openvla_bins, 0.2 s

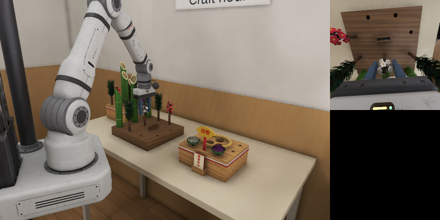R -104 5 1206, -2 95 30, -67 21 -71, 43. Base. Camera 507, 1 -95 -31

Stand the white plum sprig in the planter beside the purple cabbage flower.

127 129 128 128 128 128 99 128 128 128
